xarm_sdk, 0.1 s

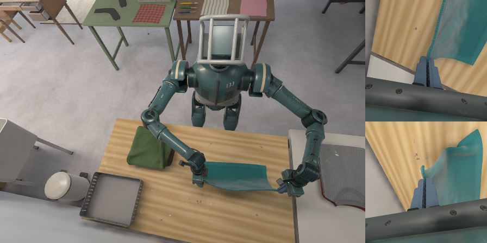R 569 -48 1028, 25 6 -97, -97 -1 -25, 3. L 564 351 1033, 28 -18 -94, -96 -13 -26, 3. Base. Camera 705 -2 2035, -41 -17 -90, -15 98 -11
right.set_servo_cartesian([569.0, -47.5, 1027.8, -165.4, 3.0, -88.6])
right.set_gripper_position(22)
left.set_servo_cartesian([563.7, 350.9, 1033.3, -164.8, -12.1, -85.4])
left.set_gripper_position(20)
base.move(0.0, 0.0, 0.0)

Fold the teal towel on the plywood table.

right.set_servo_cartesian([551.3, -47.1, 1042.9, -168.5, 2.8, -88.5])
right.set_gripper_position(19)
left.set_servo_cartesian([544.4, 350.7, 1048.6, -167.4, -12.0, -85.3])
left.set_gripper_position(0)
